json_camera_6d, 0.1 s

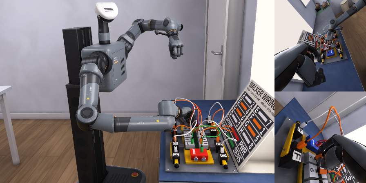R 257 169 1285, 50 78 37, 42 -60 68, 0, tips 14 43 121, 25 61 126, 6 54 124, -13 51 121. L 219 -192 1518, 4 95 30, -28 -28 92, 7, tips 17 -30 108, 25 -63 109, 6 -44 75, -13 -40 67. Base. Camera 623, -5 -95 -30
{"right": {"position": [0.257, 0.169, 1.285], "rotation": [-0.755, 0.185, 0.628, 0.420, -0.599, 0.682], "gripper": 0.000, "thumb": [0.014, 0.043, 0.121], "index": [0.025, 0.061, 0.126], "middle": [0.006, 0.054, 0.124], "ring": [-0.013, 0.051, 0.121]}, "left": {"position": [0.219, -0.192, 1.518], "rotation": [-0.958, 0.126, -0.257, -0.283, -0.280, 0.917], "gripper": 0.007, "thumb": [0.017, -0.030, 0.108], "index": [0.025, -0.063, 0.109], "middle": [0.006, -0.044, 0.075], "ring": [-0.013, -0.040, 0.067]}, "base": [0.000, 0.000, 0.000]}

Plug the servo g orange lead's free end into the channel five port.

{"right": {"position": [0.258, 0.172, 1.285], "rotation": [-0.756, 0.185, 0.628, 0.420, -0.598, 0.683], "gripper": 0.000, "thumb": [0.020, 0.068, 0.108], "index": [0.023, 0.039, 0.116], "middle": [0.006, 0.046, 0.120], "ring": [-0.013, 0.051, 0.121]}, "left": {"position": [0.220, -0.192, 1.518], "rotation": [-0.958, 0.125, -0.257, -0.283, -0.280, 0.917], "gripper": 0.007, "thumb": [0.018, -0.030, 0.108], "index": [0.025, -0.063, 0.109], "middle": [0.006, -0.044, 0.074], "ring": [-0.013, -0.041, 0.067]}, "base": [0.000, 0.000, 0.000]}
